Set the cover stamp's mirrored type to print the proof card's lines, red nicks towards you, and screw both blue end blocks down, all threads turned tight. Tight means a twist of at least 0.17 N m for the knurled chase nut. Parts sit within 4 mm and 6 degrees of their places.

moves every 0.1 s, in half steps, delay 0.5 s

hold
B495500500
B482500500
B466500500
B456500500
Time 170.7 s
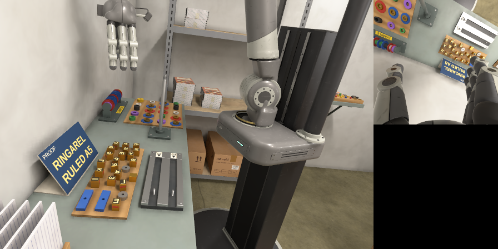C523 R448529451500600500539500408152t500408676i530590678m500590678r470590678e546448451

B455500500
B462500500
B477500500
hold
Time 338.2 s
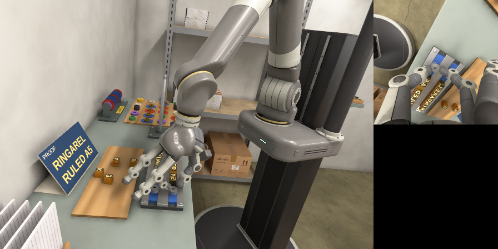C523 R504595382494600496420492441016t500479676i530621660m500519678r470624657e561456430

R498500500500404500500t500505498i500499501m500493498r500492506
R498500500500404498500i500494504r500493506
R500500502500402498500t500498501i500504496m500504502r500503497
R498500500500402500500t500497502m500507503
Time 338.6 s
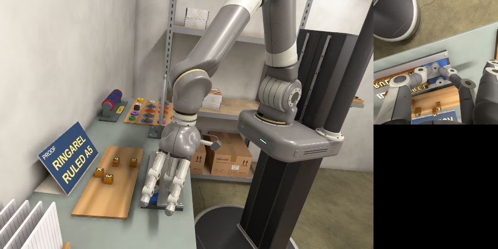C523 R504596382498600493479493402011t500480675i530619662m500515677r470624658e556456435

R500500500500400500500
R500500498500396500500t500499501
R498502498500394500500
R500510500500390500500
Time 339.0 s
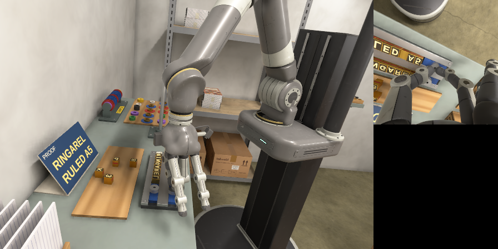C523 R504596382504600494551493415002t500484674i530617664m500509675r470618663e550458439

R500510500500412500500
R500504500500460500500
R502504498500492498500
hold
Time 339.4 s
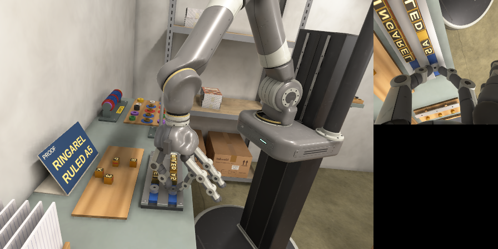C523 R504596382507600498597493477012t500481676i530625657m500516678r470624657e544460442

hold
R502504500500548500500
R502506500500596500500
R502506502500612500500
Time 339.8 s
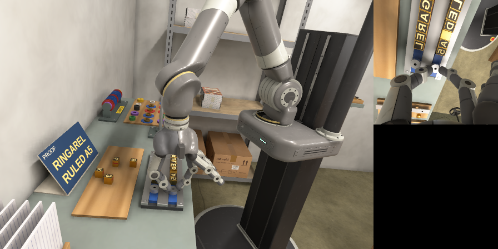C523 R504597382507600502596493527012t500481676i530625657m500517678r470624657e539463444

R502506502500614500500
R504506503500612500500
R504506501500608500500
R502506500500606498500e532490477
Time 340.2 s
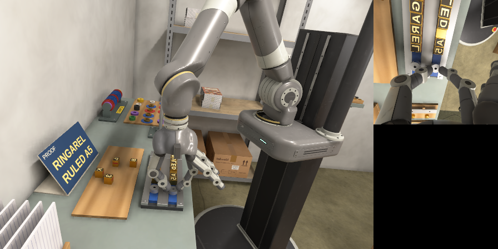C523 R504597382507600500600493503013t500481676i530625657m500517678r470624657e539462443

R502506500500606498500
R504506501500604500500
R504506501500600500500t500501500
R502506498498600500500
